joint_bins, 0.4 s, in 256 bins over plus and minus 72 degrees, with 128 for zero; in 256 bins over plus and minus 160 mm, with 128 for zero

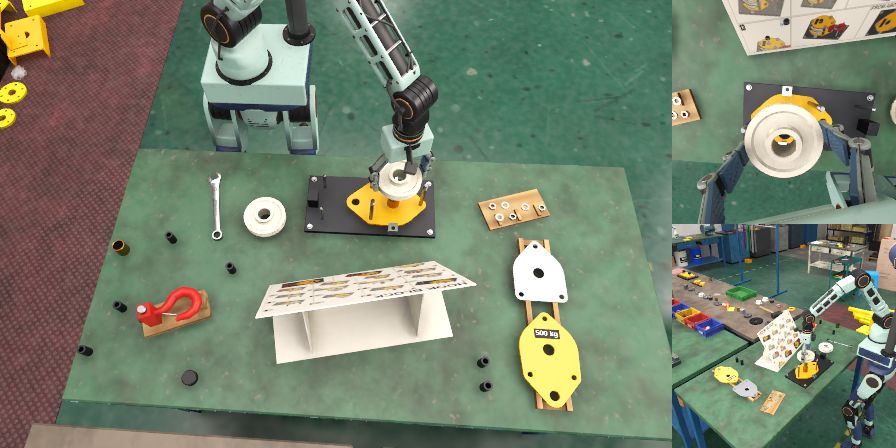R joints -58 33 -5 99 4 48 31, 329 410 153, 1 0 -100, 34 -94 0, 108. Torso joints 433. Base. Camera 919 313 1096, -44 -4 -90, -6 100 -2

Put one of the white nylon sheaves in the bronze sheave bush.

129 133 129 130 128 121 128 189 128 128 128 128
